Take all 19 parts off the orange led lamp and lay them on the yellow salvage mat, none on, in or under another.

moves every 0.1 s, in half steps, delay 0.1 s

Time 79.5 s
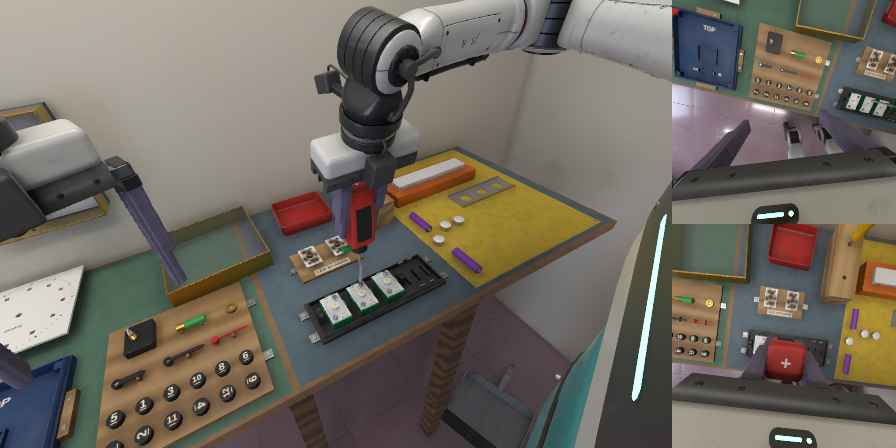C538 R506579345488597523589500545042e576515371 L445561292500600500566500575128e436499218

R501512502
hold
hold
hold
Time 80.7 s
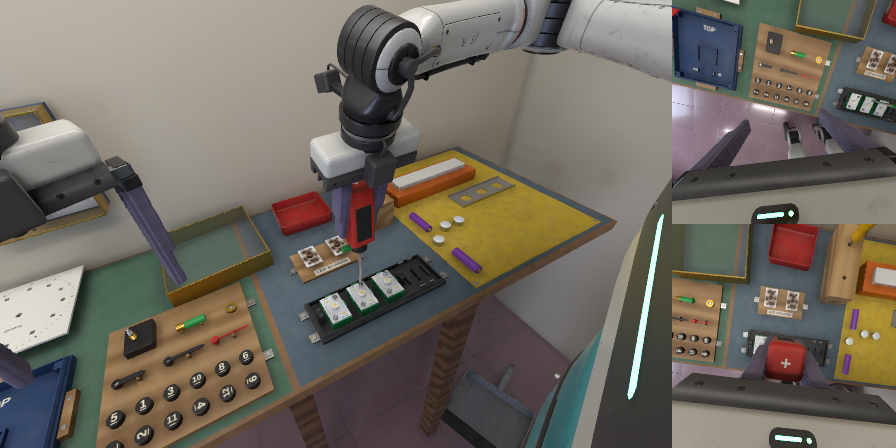C538 R506577344488597523589500545042e576514371 L444561292500600500566500575128e436499218

R502482453e474482493
R502494449e468488492
R503504458e474498493
R501510477
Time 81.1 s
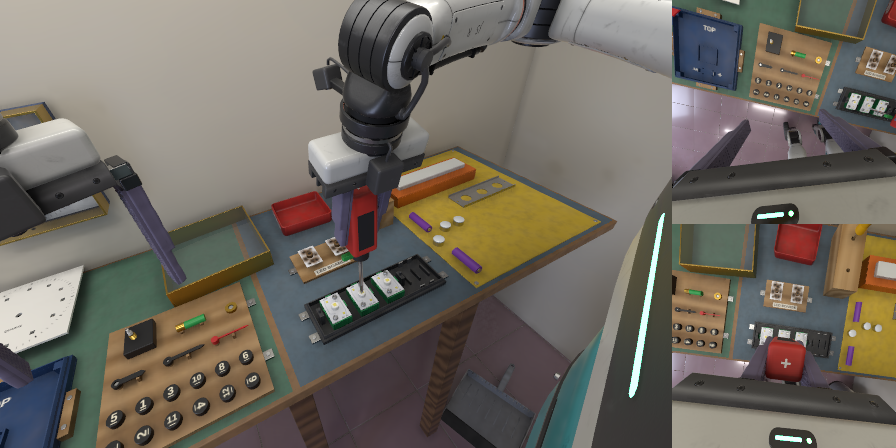C538 R506577335488596524589500545042e570512370 L444561292500600500566500575128e436499218

R500514491
R499518498
R500520500
R502514499
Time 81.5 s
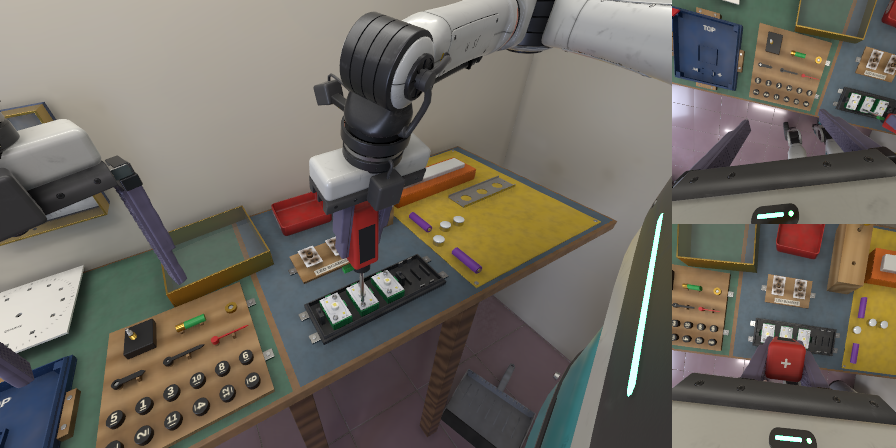C538 R506580334489597523589500545042e569514370 L445561292500600500566500575128e436499218

hold
hold
hold
hold
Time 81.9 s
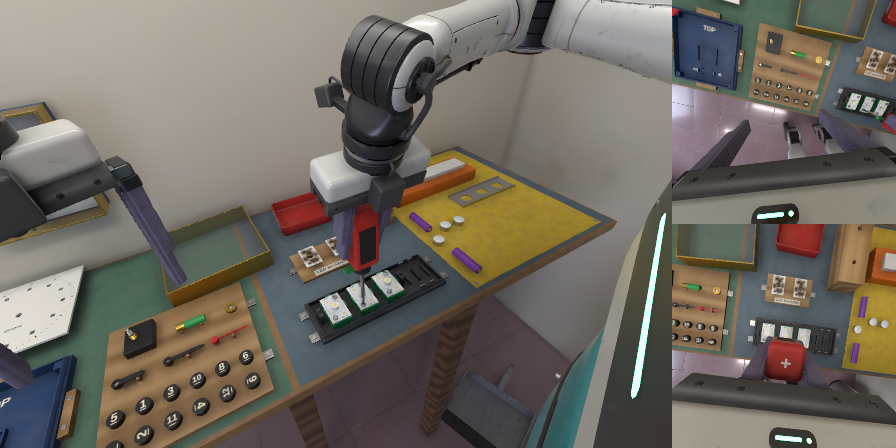C538 R506580334488597523589500545042e569514370 L445561292500600500566500575128e436499218

hold
hold
hold
R499508503
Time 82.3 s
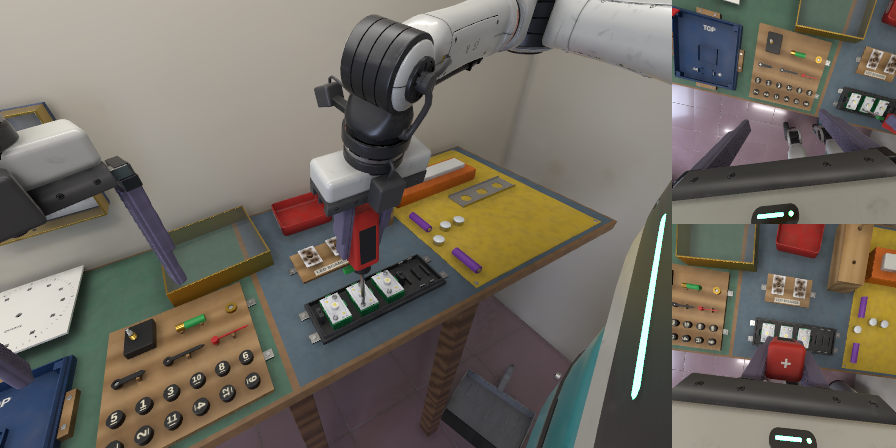C538 R507580334488597523589500545042e569514370 L445561292500600500566500575128e436499218

hold
hold
hold
hold
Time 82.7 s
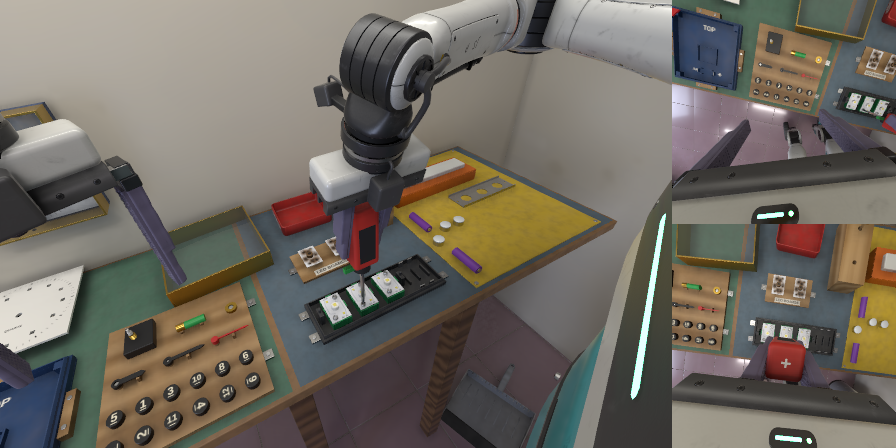C538 R506580334489597523589500545042e569514370 L445561292500600500566500575128e436499218

hold
hold
R500508500
hold
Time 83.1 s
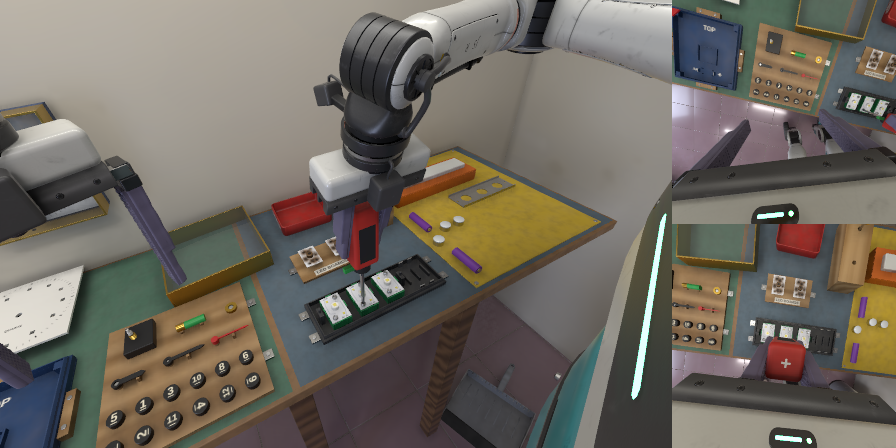C538 R506580334488597523589500545042e569513370 L445561292500600500566500575128e436499218

hold
hold
hold
hold
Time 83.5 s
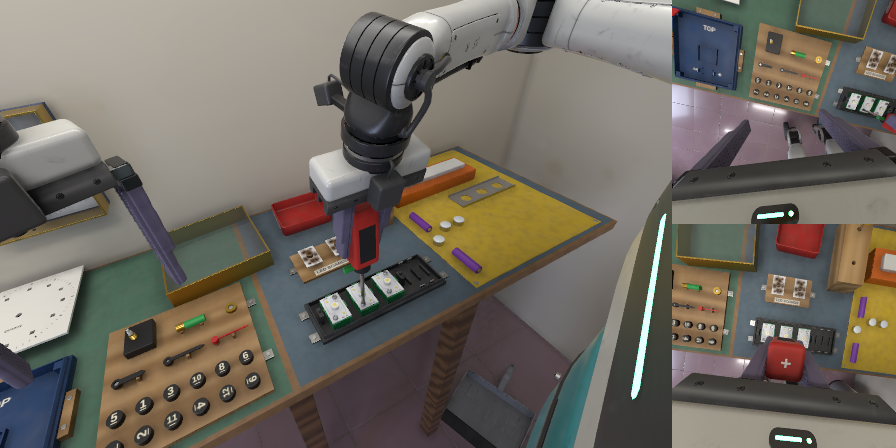C538 R506579334488597523589500545042e569513370 L445561292500600500566500575128e436499218

hold
R499508503
hold
hold
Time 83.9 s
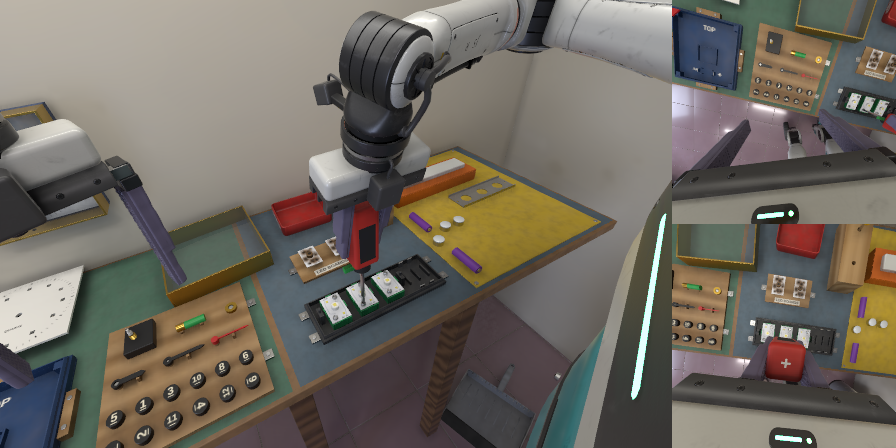C538 R506579334489597523589500545042e569513370 L445561292500600500566500575128e436499218

hold
hold
R501496502
R496482502
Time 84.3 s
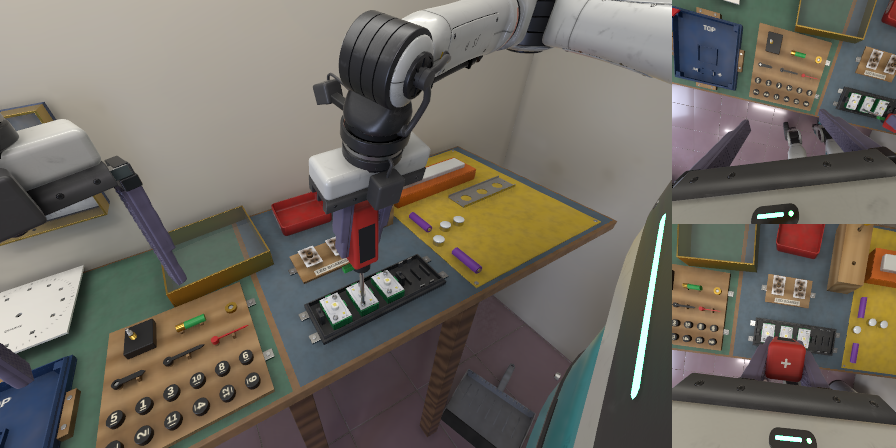C538 R506579334488597523589500545042e569513370 L444561292500600500566500575128e436499218

R472476511
R447482519
R441496522
R449504520
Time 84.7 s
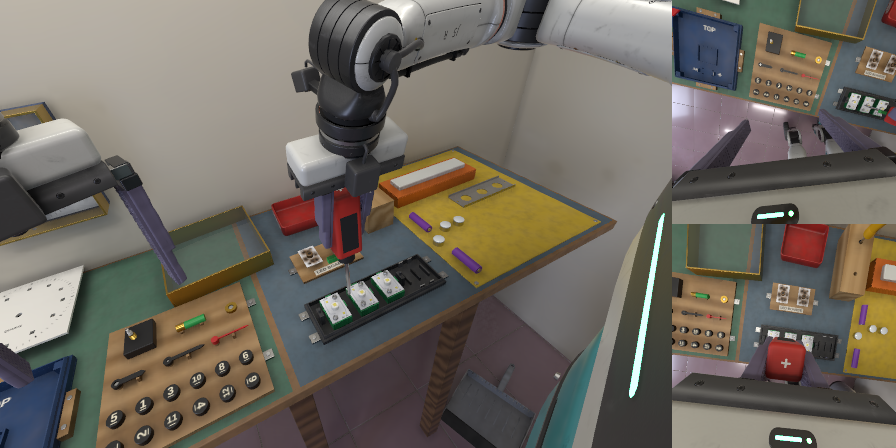C538 R497576338489597523589500545042e564512368 L444561292500600500566500575128e436499218

R472510511
R492512502
R502518499
R502520499
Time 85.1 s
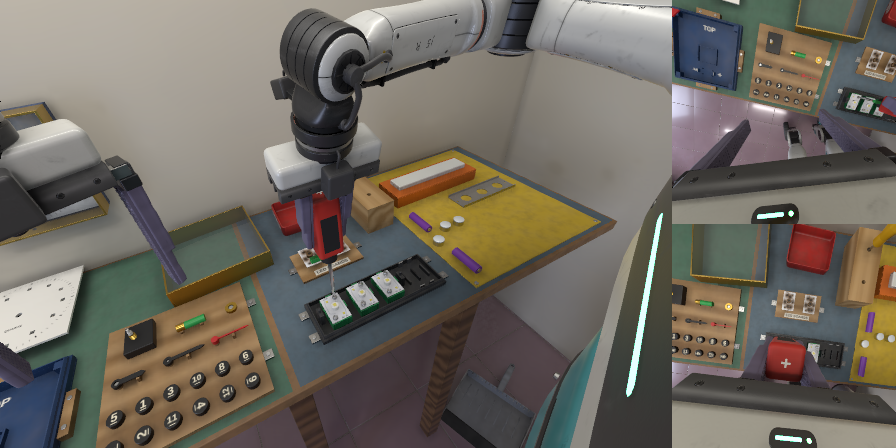C538 R494580339488597523589500545042e563514368 L445561292500600500566500575128e436499218

R500512500
hold
hold
hold
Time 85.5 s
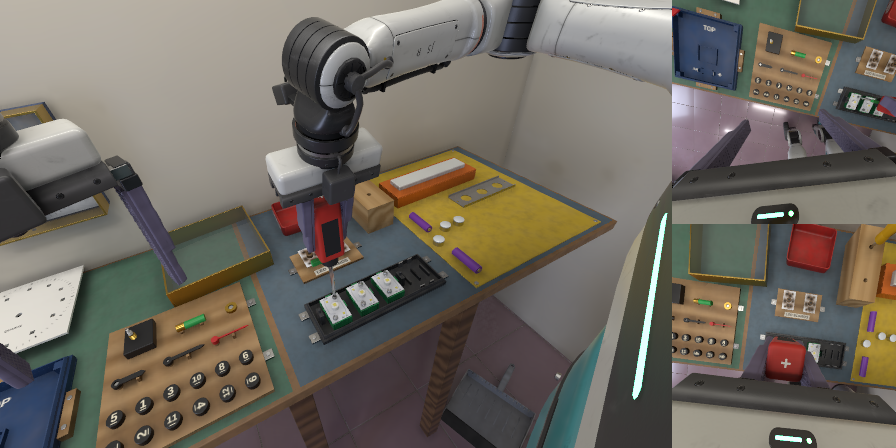C538 R494580339488597523589500545042e562514367 L445561292500600500566500575128e436499218

hold
hold
hold
hold
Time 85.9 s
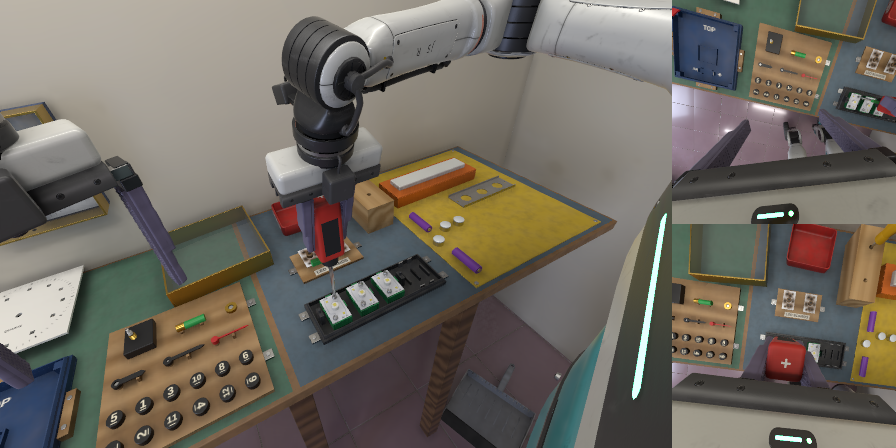C538 R494580339488597523589500545042e562514367 L445561292500600500566500575128e436499218

hold
hold
hold
hold
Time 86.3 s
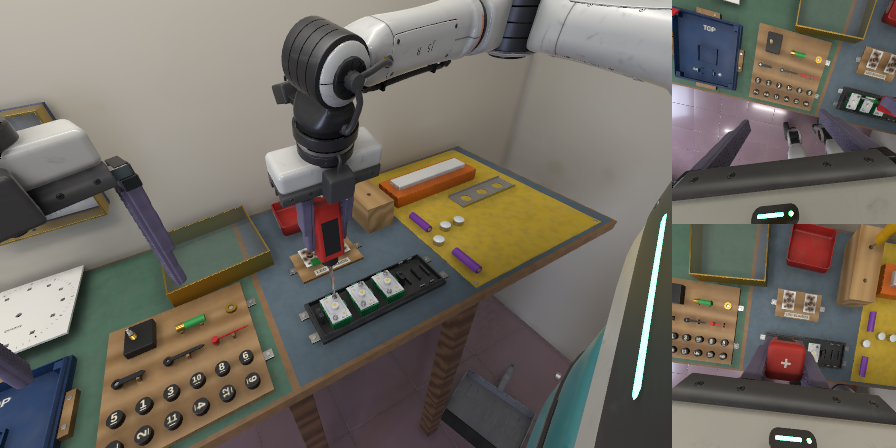C538 R494579339488597523589500545042e562514367 L445561292500600500566500575128e436499218

R499510503
hold
hold
hold
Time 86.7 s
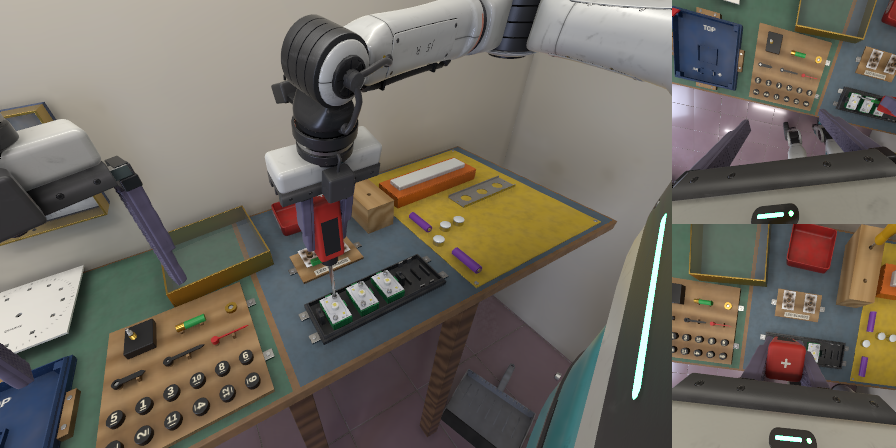C538 R494579339489597523589500545042e562514367 L445561292500600500566500575128e436499218

hold
R501510502
hold
hold
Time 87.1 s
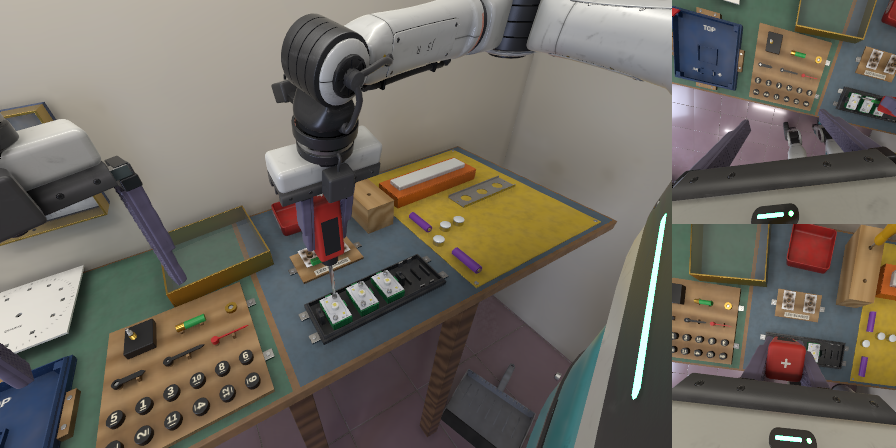C538 R494579339488597523589500545042e563514368 L445561292500600500566500575128e436499218

R499510503
hold
hold
hold
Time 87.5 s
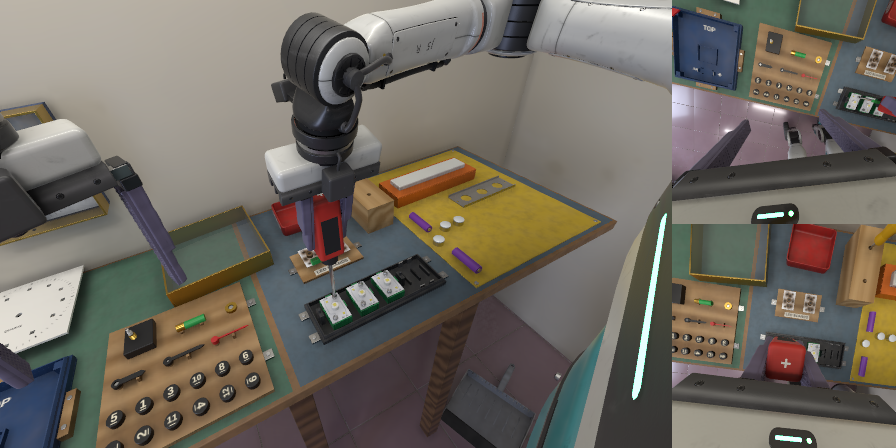C538 R494579339488597523589500545042e562514367 L445561292500600500566500575128e436499218

hold
R500496500
R501484497
R501478477
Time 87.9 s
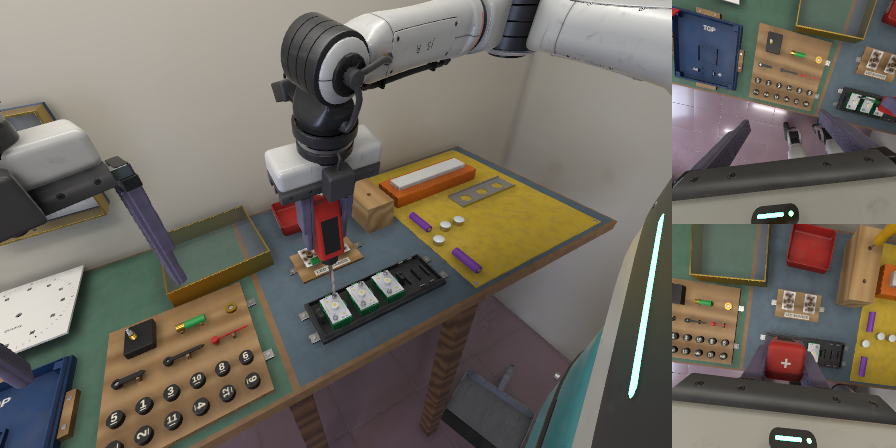C538 R494578339488597523589500545042e562513367 L444561292500600500566500575128e436499218

R502482453
R502494449
R502504456
R501510477
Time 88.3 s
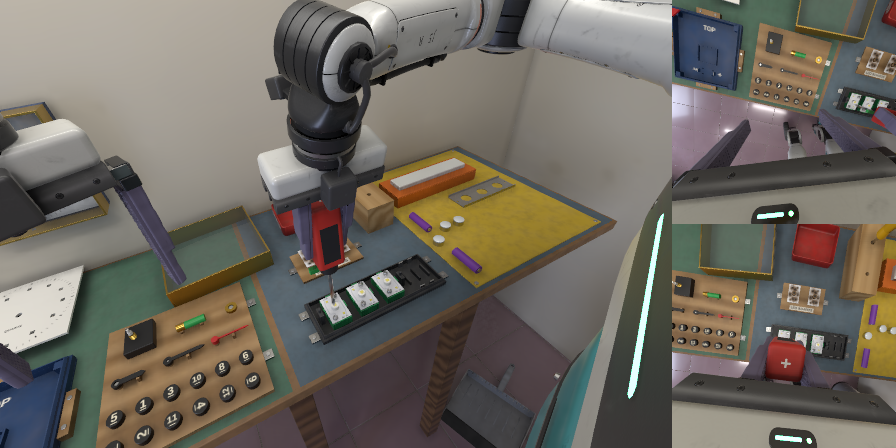C538 R494577329488596523589500545042e557512365 L444561292500600500566500575128e436499218

R501514493
R500518500
R500520500
R502514499
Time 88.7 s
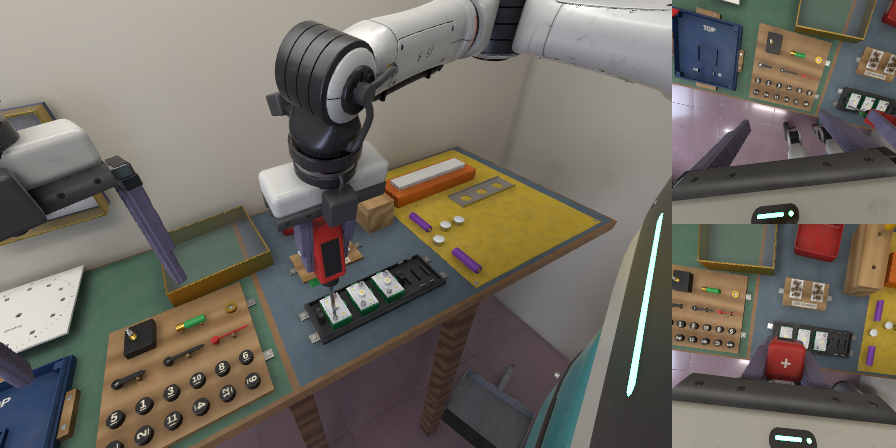C538 R494580328489597523589500545042e556514365 L445561292500600500566500575128e436499218

R500510500
hold
hold
hold
